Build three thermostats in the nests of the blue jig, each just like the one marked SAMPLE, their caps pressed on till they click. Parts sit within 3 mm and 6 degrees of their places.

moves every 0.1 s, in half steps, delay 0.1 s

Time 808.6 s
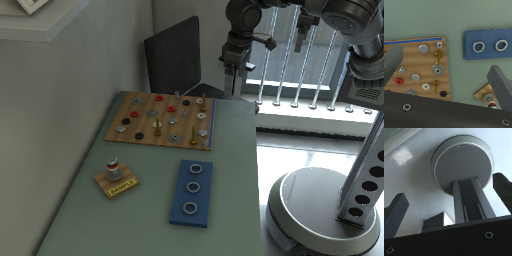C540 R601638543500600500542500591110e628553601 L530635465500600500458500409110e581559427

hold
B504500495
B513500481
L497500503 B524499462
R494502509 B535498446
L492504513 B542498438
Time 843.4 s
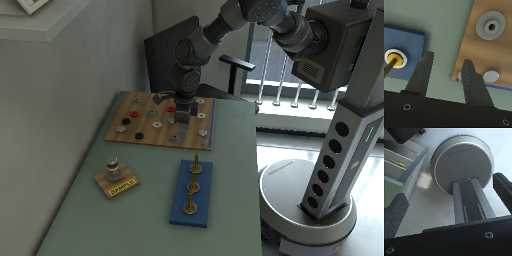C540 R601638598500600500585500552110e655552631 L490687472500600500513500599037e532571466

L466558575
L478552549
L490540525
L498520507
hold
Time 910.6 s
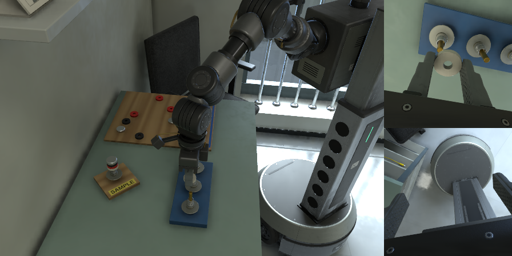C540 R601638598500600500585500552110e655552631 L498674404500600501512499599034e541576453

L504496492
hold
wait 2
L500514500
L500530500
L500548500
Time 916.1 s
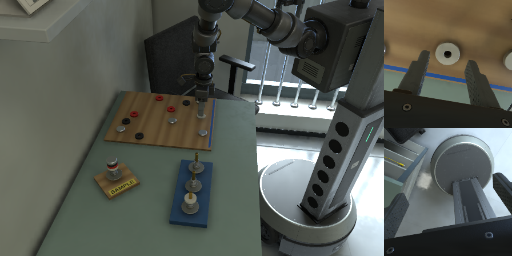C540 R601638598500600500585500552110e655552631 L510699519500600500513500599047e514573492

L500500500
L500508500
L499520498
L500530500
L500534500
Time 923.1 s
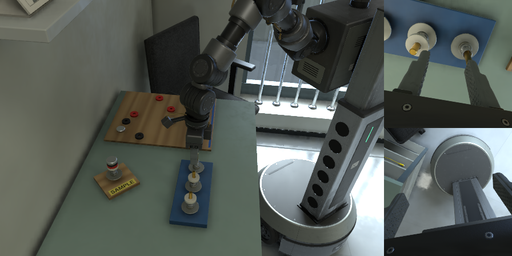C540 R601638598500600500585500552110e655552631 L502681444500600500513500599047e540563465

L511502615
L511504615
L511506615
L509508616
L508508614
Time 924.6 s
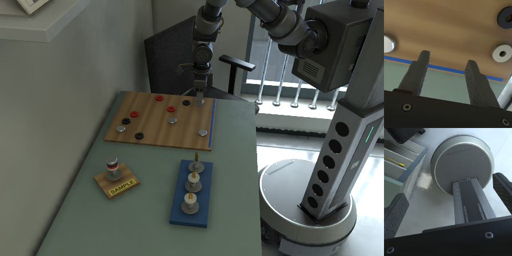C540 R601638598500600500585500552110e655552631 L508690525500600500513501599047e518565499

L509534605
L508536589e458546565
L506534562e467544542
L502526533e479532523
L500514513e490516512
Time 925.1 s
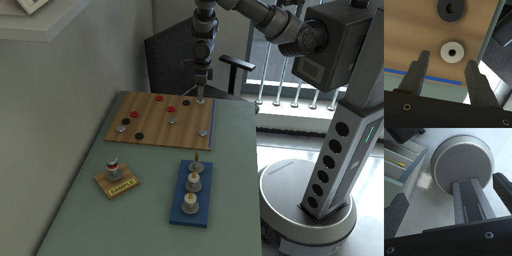C540 R601639598500600500585500552110e655552631 L510699544500600500513501599047e509574514

hold
L503500501
hold
L500500500
L500506500
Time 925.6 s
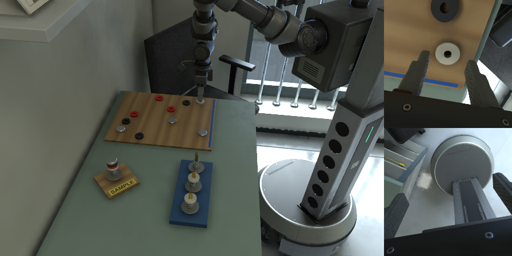C540 R601638598500600500585500552110e655552631 L510699545500600500513500599047e508575515

L500518500
L500530500
L500534500
L500528500
L500516500
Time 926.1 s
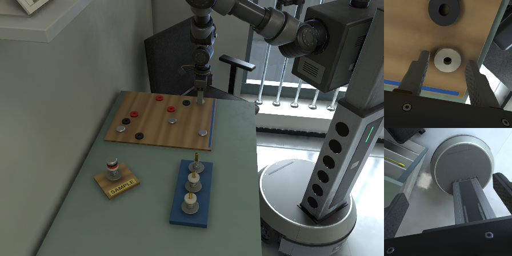C540 R601638598500600500585500552110e655552631 L510706545500600500513500599047e505580517

hold
hold
L500500500500500500480
hold
hold
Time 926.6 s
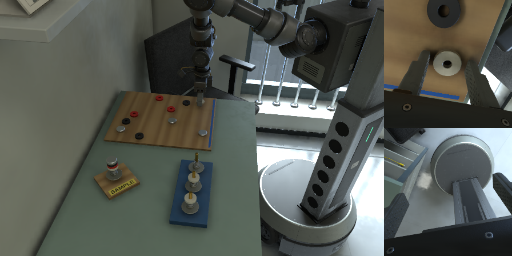C540 R601638598500600500585500552110e655552631 L510706545500600500513500599034e504581517

hold
L502500499
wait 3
L499490492
L499478479
L498466454
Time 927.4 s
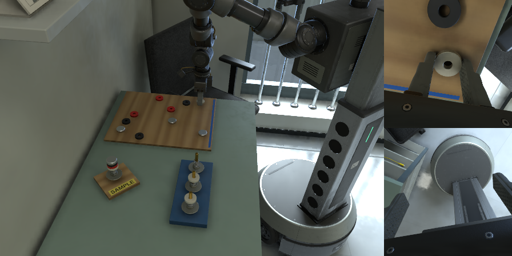C540 R601638598500600500585500552110e655552631 L510705544500600500513500599033e505580514

L496460427
L492456405e543458403
L492458394e553454408
L493460390e558452416
L495462389e562456426
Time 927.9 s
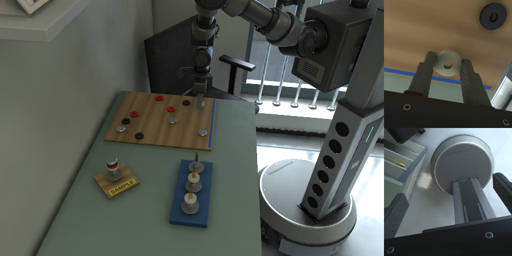C540 R601638598500600500585500552110e655552631 L508695521500600501513499599033e516570492

L492464388e563458434
L492466386e564462442
L492466386e562466449
L491466384e560470456
L492468388
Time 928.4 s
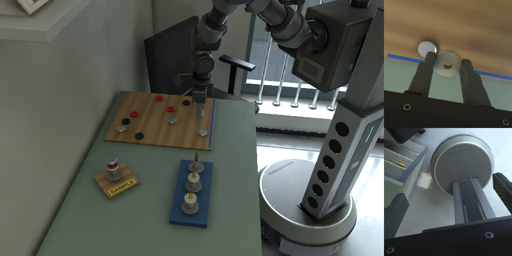C540 R601638598500600500585500552110e655552631 L507687496500600501513499599033e532561477

L492468386
L492470388
L492470386
L492470388
L492470388
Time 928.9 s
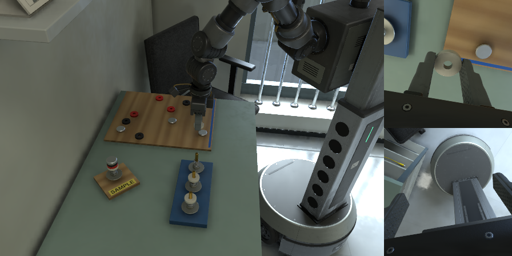C540 R601638598500600500585500552110e655552631 L505679468500600501513499599033e544557469

L492472394
L494474404
L495482429
L495488453
L499494479
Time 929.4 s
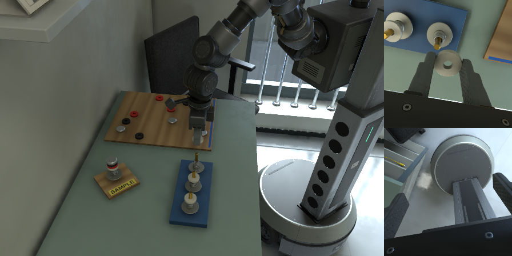C540 R601638598500600500585500552110e655552631 L503674445500600500513500599033e547558465

L500498494
L500500500
L500500500
hold
L500508500
L500520500
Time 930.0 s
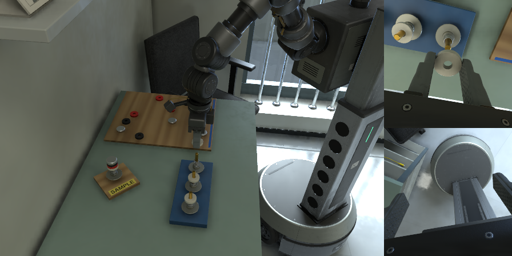C540 R601638598500600500585500552110e655552631 L503674443500600500513500599033e547559465

L501538502
L501552502
L500552500
L500536500
L500526500
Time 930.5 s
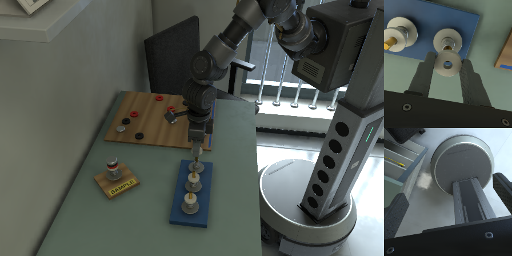C540 R601638598500600500585500552110e655552631 L503685443500600500513500599033e543565461

L503530501
L502536499
L500536500
L498526501
hold
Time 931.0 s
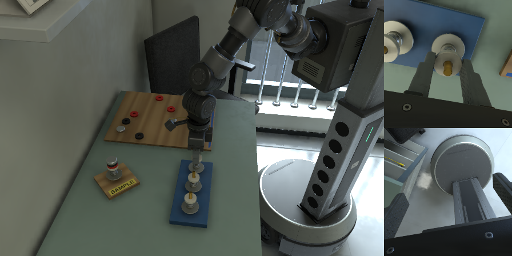C540 R601638598500600500585500552110e655552631 L503692443500600500513500599033e540570459

hold
hold
hold
L500500500500500500512
hold
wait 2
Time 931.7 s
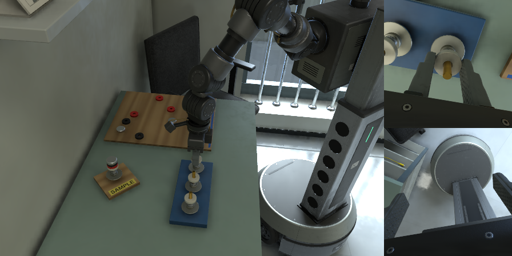C540 R601638598500600500585500552110e655552631 L503692443500600500513500599044e539571459

hold
hold
L502486499
L500472500
L500456504
L499450513
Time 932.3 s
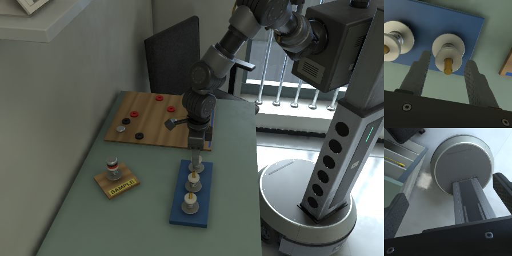C540 R601638598500600500585500552110e655552631 L503688443500600500513500599044e541567460

L489458540
L482474571
L474492597
L470500609
L469508612
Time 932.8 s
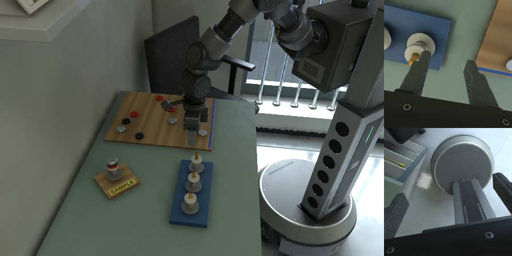C540 R601638598500600500585500552110e655552631 L498682461500600500513500599044e539562468

L472510613
L471514616
L470516614
L470520614
L470522614
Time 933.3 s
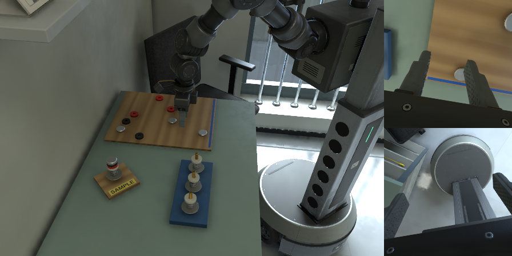C540 R601638598500600500585500552110e655552631 L490686492500600500513500599044e528565476

L470524614e445530548
L471524611e445532553
L471528611e446538554
L471530611e446542556
L472534602e449546558
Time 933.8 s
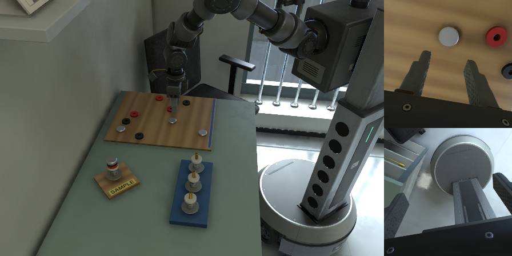C540 R601638598500600500585500552110e655552631 L482693519500600500513500599044e514574490

L476536590e455544557
L483534564
L491526538
L496514517
hold
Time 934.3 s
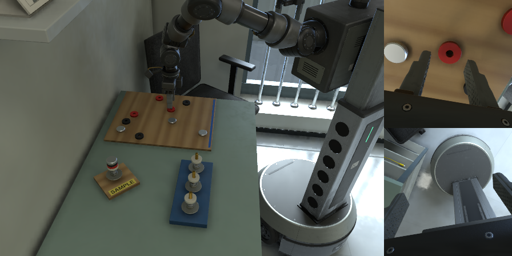C540 R601638598500600500585500552110e655552631 L479699530500600500513500599044e507582499

hold
hold
hold
L502512499
L502526499
L500534500
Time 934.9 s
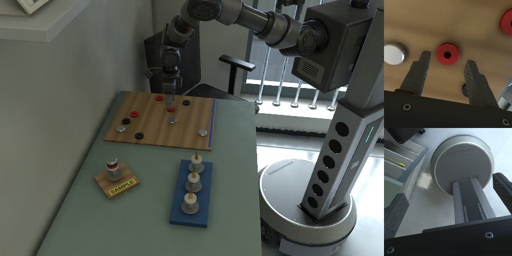C540 R601638598500600500585500552110e655552631 L479701530500600500513500599044e506584499

L499532498
L500522500
hold
L500502500
hold
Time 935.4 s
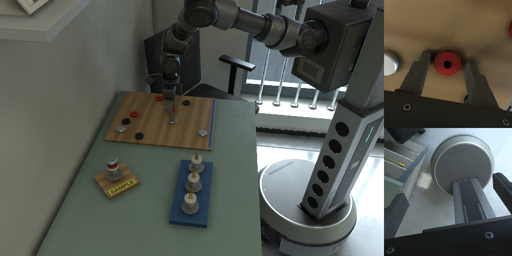C540 R601638598500600500585500552110e655552631 L479706530500600500513500599044e504587500

L500500500500500500481
hold
hold
hold
hold
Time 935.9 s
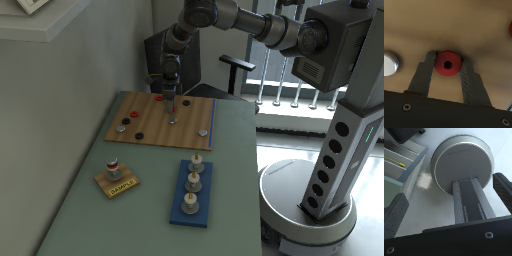C540 R601638598500600500585500552110e655552631 L479707530500600500513500599033e504588500

hold
L500500500500500500492
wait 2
L503490490
L504480477
L507468450
L512462423
L516462400e543452443
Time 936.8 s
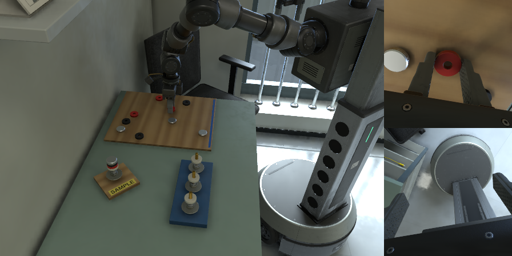C540 R601638598500600500585500552110e655552631 L480701522500600500513500599033e508583492

L517464391
L518466387
L518468387
L517470385
L516470383
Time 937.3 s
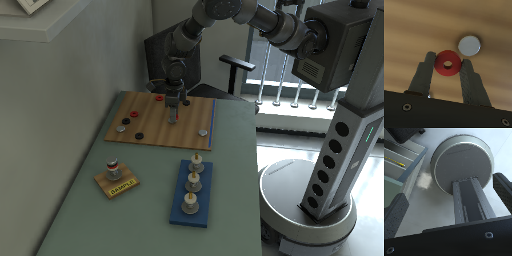C540 R601638598500600500585500552110e655552631 L484693494500600501513499599033e520572480

L517472385
L517472385
L516472383
L517472385
L517472385
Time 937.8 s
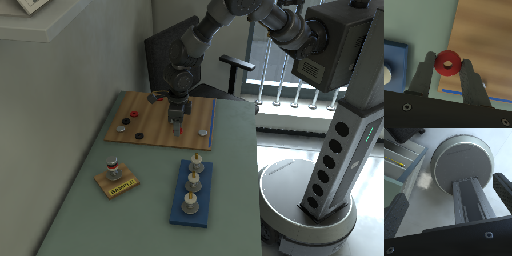C540 R601638598500600500585500552110e655552631 L488687469500600501513499599033e531567472

L517474385
L517474385
L517474385
L517474385
L518476387
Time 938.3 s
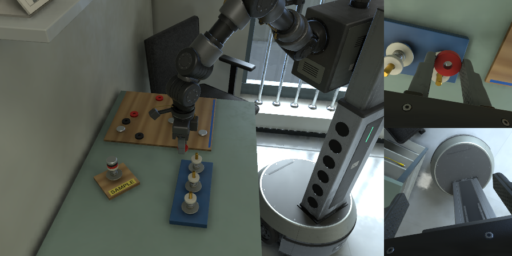C540 R601638598500600500585500552110e655552631 L493680437500600501513499599033e537567464

L517476385
L517476385
L514478390
L514480401
L511486427
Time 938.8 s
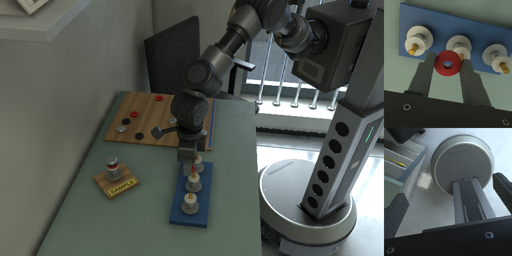C540 R601638598500600500585500552110e655552631 L497675412500600501513499599033e540574456

L508490452
L502494478
hold
hold
hold
